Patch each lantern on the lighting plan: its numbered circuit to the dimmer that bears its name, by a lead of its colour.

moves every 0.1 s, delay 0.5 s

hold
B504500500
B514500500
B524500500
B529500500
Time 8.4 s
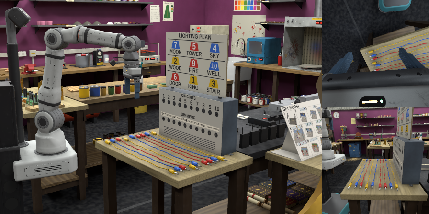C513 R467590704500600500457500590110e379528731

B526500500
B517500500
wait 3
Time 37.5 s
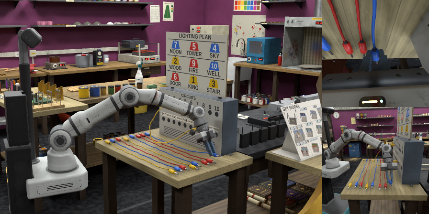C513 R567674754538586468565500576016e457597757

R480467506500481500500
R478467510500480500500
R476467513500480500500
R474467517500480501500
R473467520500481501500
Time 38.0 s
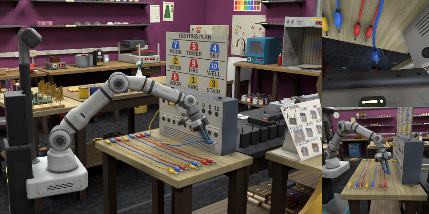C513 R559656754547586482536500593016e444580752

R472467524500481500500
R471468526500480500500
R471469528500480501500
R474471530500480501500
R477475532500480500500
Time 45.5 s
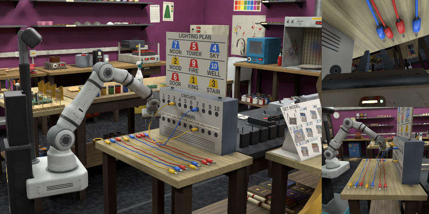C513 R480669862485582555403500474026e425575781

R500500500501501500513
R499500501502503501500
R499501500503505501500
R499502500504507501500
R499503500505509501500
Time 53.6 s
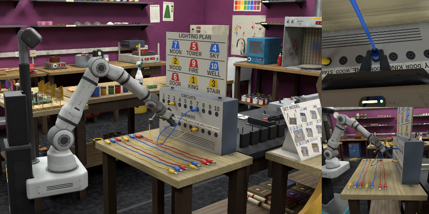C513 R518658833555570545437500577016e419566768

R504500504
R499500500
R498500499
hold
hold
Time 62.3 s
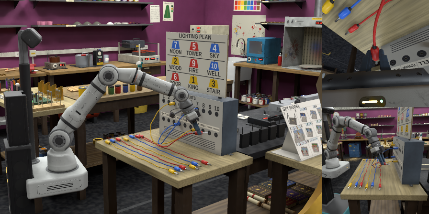C513 R548649763542590510475500597016e434572748

R512516513500489500500
R510512509500493500500
R506506505
R502501502500499499500
hold
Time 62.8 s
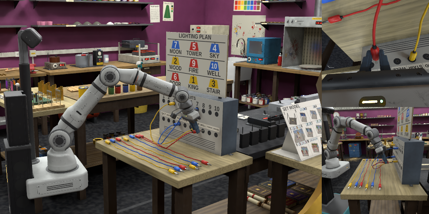C513 R547652773536591523447500585016e438575749

R499499499
hold
R500500500
R503501504500499500500
R507502508
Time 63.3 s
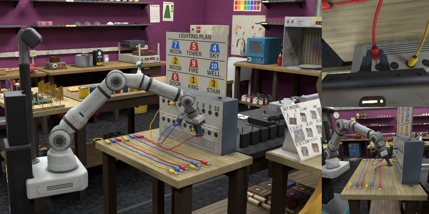C513 R552658778533591526438500578016e444580751

R509503510500498500500
R509501510
R508501508
R509500508
R510500508
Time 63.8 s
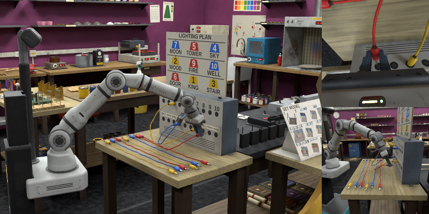C513 R553658779533590527437500578016e445581751

R510500508
R510499508
R508499506
R507500505
hold
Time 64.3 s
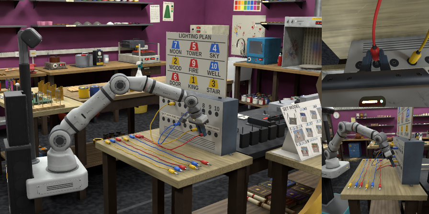C513 R557658784533590527436500577016e449586754

hold
R502500502501500499514
hold
hold
hold
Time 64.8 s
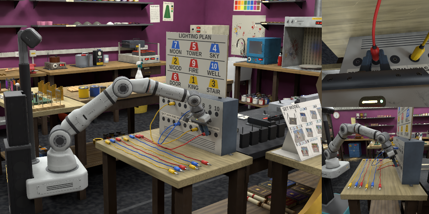C513 R560658786532591527436500577016e452589755

R500499499
hold
hold
hold
R499500499501501498500
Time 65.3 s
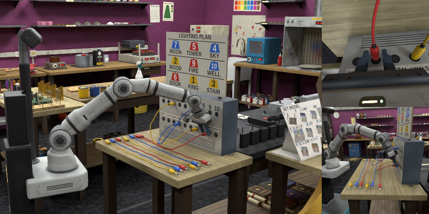C513 R561658787533590528436500577030e452589755

R498500498502501497500
R497500497503501496500
R497500497503501496500
R498500499502501497500
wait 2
R500500500500500500470
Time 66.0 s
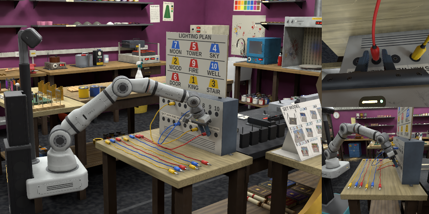C513 R560659786536589529437500577030e450587754

hold
hold
hold
hold
hold
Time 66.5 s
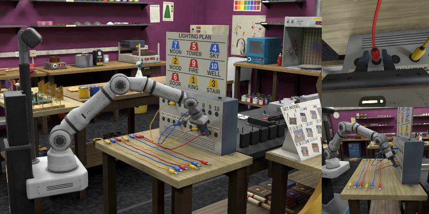C513 R560659786539587531437501578030e448585753

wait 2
R505499503
R509499506
R515499511
R519500514
R517500512
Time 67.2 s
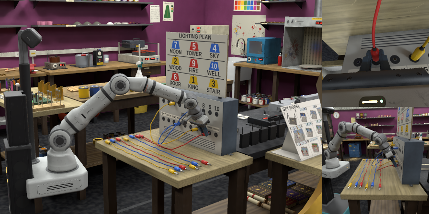C513 R560659786539587531437500578016e448585753

R510500507
R505500503
R500500499
R499500498
hold
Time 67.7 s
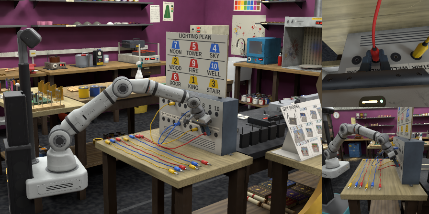C513 R562659788537588530437500578017e451589755

R499499498
hold
R499499498501500500513
hold
hold
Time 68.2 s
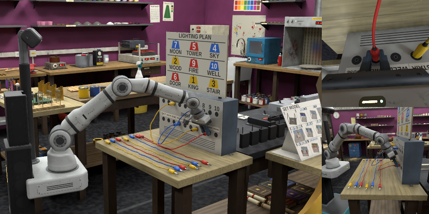C513 R562659788539587531437501578016e450588755

hold
R499499500
R497494498
R494487495
R490478492
R486469490
R481459489
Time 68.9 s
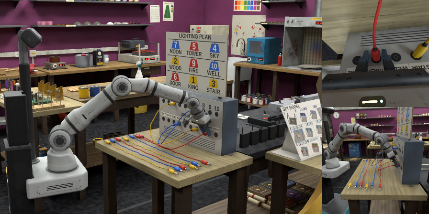C513 R562659787539587531437500578029e450587754

R476453490
R472452496500498500500
R469453506501496501508
R465459518501494501500
R463466527502492502500
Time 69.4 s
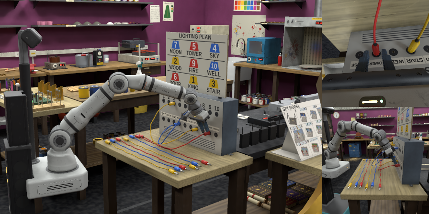C513 R558650784539587531437500578029e446582752

R461476536502488503500
R460484541503485503500
R460491545503483504500
R459495545503483504500
R460499546503482505500
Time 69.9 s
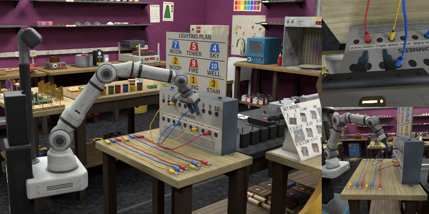C513 R541626786536587535432499574037e428567751

R460500547503481505500
R461501547503480505500
R462503547503480505500
R462506546502481505500
R462507546502481506500
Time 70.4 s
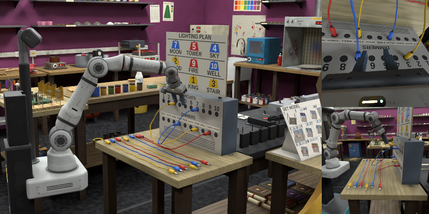C513 R522619805522586545417492555037e421564754

R462509546501481506500
R463513545501481506500
R464518543501481505500
R465523540500482505500
R470532535500485505500
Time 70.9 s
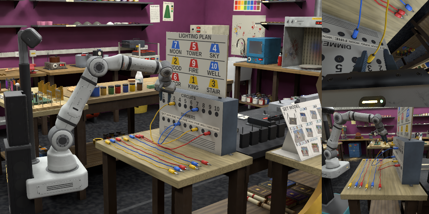C513 R500621831495585552404482521037e419565763

R476540528500488504500
R485549516500491502500
R491554506500494501500
R495557500500496501500
R495555498500497501500
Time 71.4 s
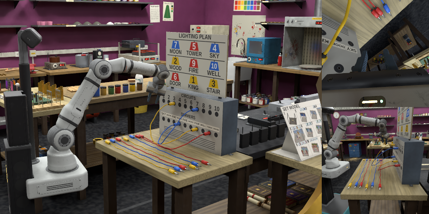C513 R481630853470583547405472489037e423571775

R493549498500496500500
R491541497500494500500
R492529497500495500500
R495519498500496500500
R497509499
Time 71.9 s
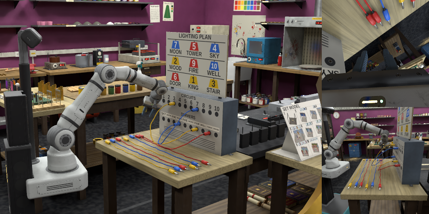C513 R475657859461582542408469476037e428578782

hold
hold
hold
hold
hold
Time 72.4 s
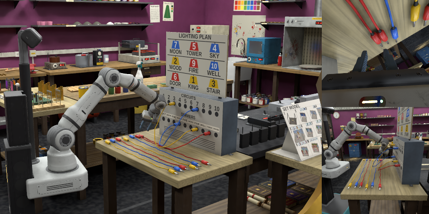C513 R471673858458582539410469469037e431582785

hold
hold
hold
hold
hold
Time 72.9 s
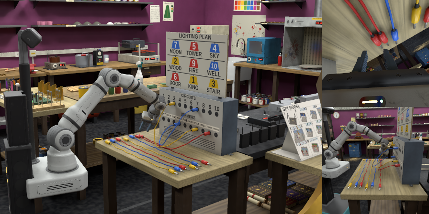C513 R471674858458582539410469469037e431582785

R502502500500499500500
R504505500500498499500
R502511500499498499500
R498515499
R495516498
R496513498
R498508499
R499505500
R498502499
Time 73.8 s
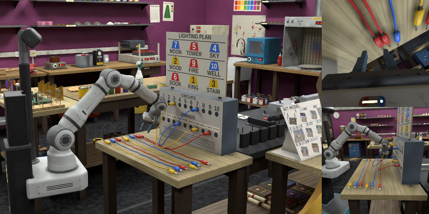C513 R472675858458583538411470467037e432583786

R495500498
R492499497
R491500497
R494500498
R498501500
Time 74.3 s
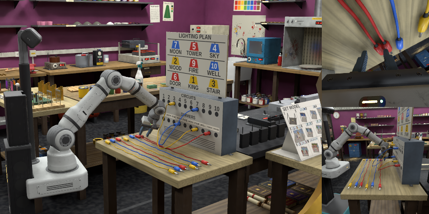C513 R471681857458583537411469467037e433584787

R502501501
R503502501
R503503501
R501503500500500500480
R498504499
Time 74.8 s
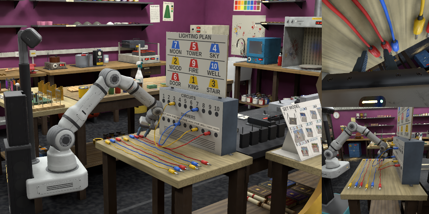C513 R467681856458583537411469467037e431582786

R496505498
hold
R497502499500500500478
R500502500500500500500
R500502500
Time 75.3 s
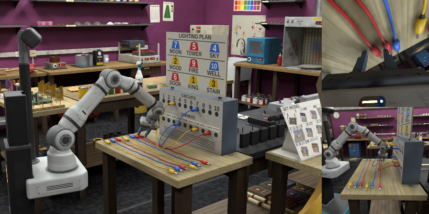C513 R468682857458582538411469467035e432583787

hold
R501499500500501500500
R503493501500503500500
R505482502500507500500
R506470503500510499500
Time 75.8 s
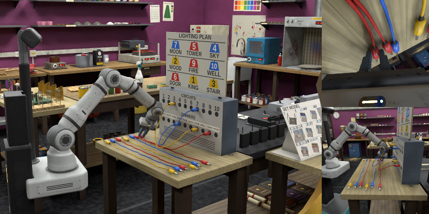C513 R467682856458582538411469467017e432583786

R506459503500514498500
R505450503501516496500
R504444503501518495500
R502443502500519495500
R505446499500519495500
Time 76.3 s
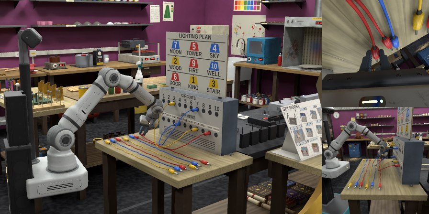C513 R469676857462583541408470475017e429579784

R509449492500519494500
R515454483499519494500
R520459475499519494500
R525465468498519495500
R529470462498519495500
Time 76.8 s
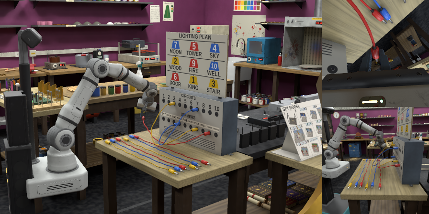C513 R471649858483585551403478505017e414566774

R532475457497518495500
R534480454497517495500
R536483454497516496500
R537486455497516496500
R541492459497516496500
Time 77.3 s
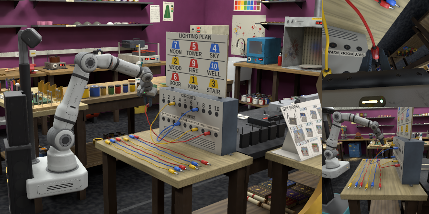C513 R480630846507586551407486535017e405559764

R545500466497514496500
R545509478497512497500
R540517491498510498500
R529518501499508499500
R519514506500507499500
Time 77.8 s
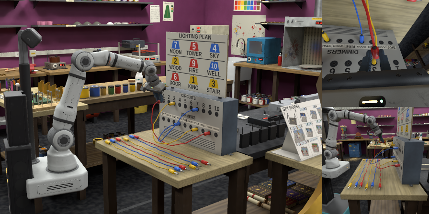C513 R501620822529586541423496564017e403557756

R510508506500505499500
hold
R500501501
hold
hold
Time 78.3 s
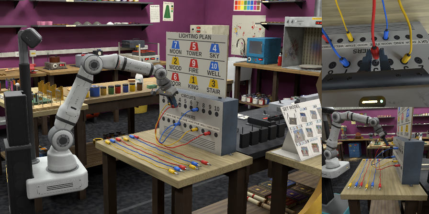C513 R519627817538587533435500576017e414562760

R504500503500501500500
R508500506500503500500
R510500508
R509500508
R510500507
R511500508
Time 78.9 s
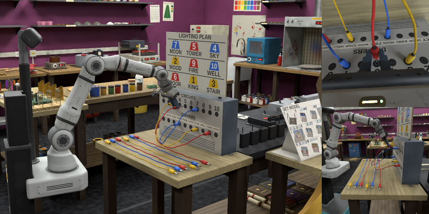C513 R520628818539586532437500577017e415562761

R512500510
R513500511
R515500512
R516500513
R513501511
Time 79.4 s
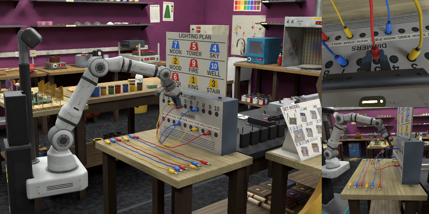C513 R525628822540586531439500579017e419565764

R509500507
R504500503
R498500499
R497500498
hold
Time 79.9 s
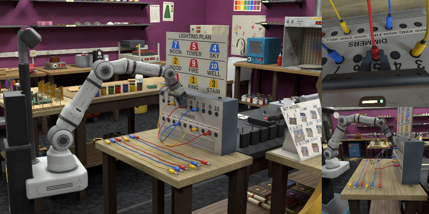C513 R530628826538588529438500579017e426570768

hold
R498500498500500501513
hold
hold
hold
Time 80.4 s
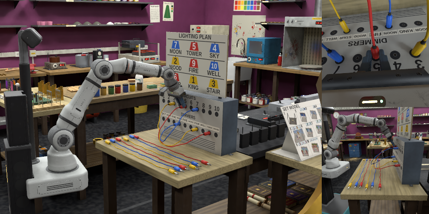C513 R530628826540586531438500579017e424568766

R499499500
R497494498
R494487495
R491479488500502500500
R491473480500506500500
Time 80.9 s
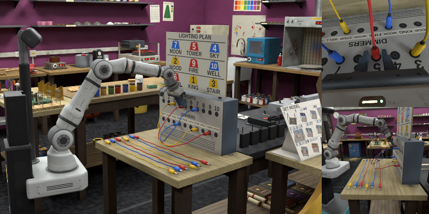C513 R529628825540586531438500579030e424568766

R494471467500511500500
R499474457500516500500
R504481451499519500500
R507489451499521500500
R511498451500521500500
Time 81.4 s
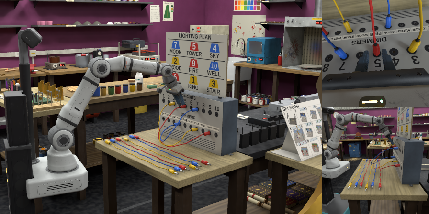C513 R526621821541586530441500581030e419565763

R515506451500520500500
R518513451500520500500
R520518451499520501500
R521522451499520501500
R522525451500520500500
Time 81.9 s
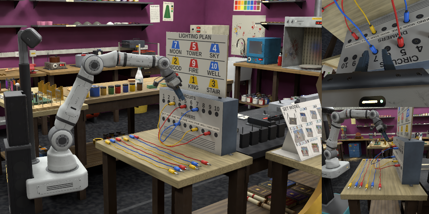C513 R528613800548586516467500594030e414561757

R523528452500521499500
R523529453499520500500
R522531455499520500500
R520532457500520500500
R518533462500520500500
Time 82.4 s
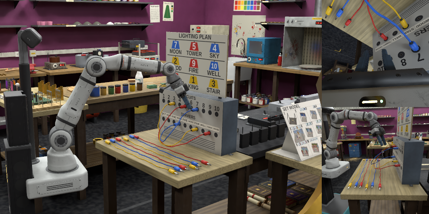C513 R539622772549587497506500600030e421564753

R515535468500520500500
R511538476499521500500
R506541484499520500500
R503545492499520500500
R500549496500519500500
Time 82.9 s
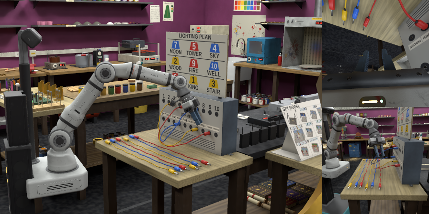C513 R550636751546587482538500593030e431570750

R499547499500516499500
R499541499500512499500
R499530500500508500500
R499520500500504500500
R499510500500502500500
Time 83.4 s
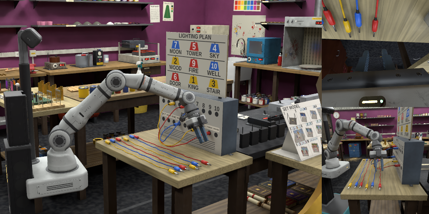C513 R554660742535587465570501571030e446583751

hold
hold
hold
R503501499500498500500
R506504498500497500500
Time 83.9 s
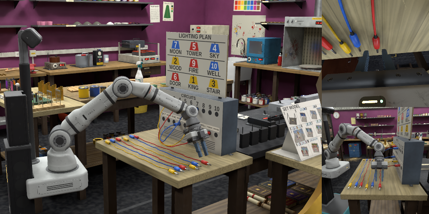C513 R554675742530587460579500561030e452589753

R505512498
R502519499
R500519499
R500515500
R500507500
hold
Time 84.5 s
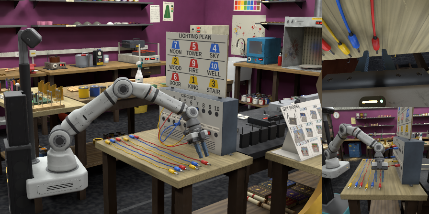C513 R556676741531587461578500563030e453591752

hold
R500500500500500500470
hold
hold
hold
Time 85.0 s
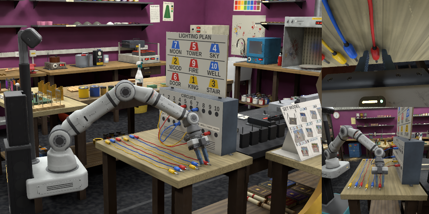C513 R556683741531587461578500563030e455593753

hold
hold
R500496499500499500500
R500490499500496500500
R499481500500493500500
